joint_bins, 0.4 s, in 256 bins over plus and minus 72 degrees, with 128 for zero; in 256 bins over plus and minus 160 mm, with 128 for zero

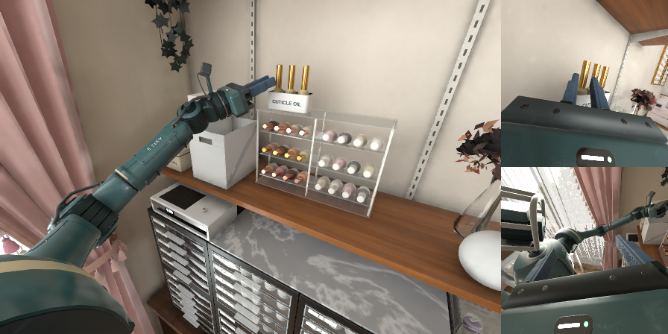R joints 82 29 -22 95 -42 85 -20, 334 -83 400, -37 91 -18, 93 38 -1, 110. L joints 53 55 -24 82 -43 25 -65, 641 351 299, 79 -52 34, -55 -84 -1, 22. Torso joints 448. Camera 106 50 370, 74 49 -46, 55 -83 0

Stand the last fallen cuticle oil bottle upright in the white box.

128 128 128 128 128 128 128 255 101 149 148 154 139 120 133 162 128
